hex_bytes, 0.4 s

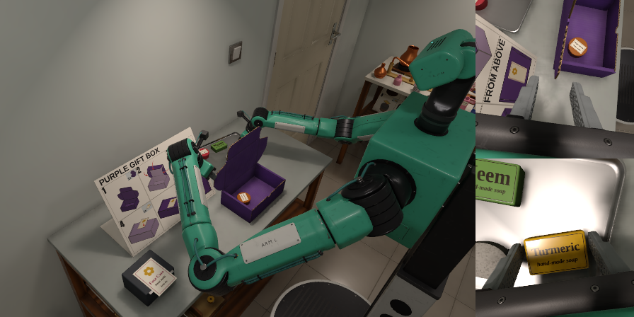R 110 1062 1325, -30 94 17, 50 1 86, 82. L -30 859 909, 36 81 46, 78 1 -63, 40. Base. Camera 1082, 6 65 76, 100 -9 0

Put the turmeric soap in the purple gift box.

7FE8008077FB8147FEA82800800800800800800A2F800800800
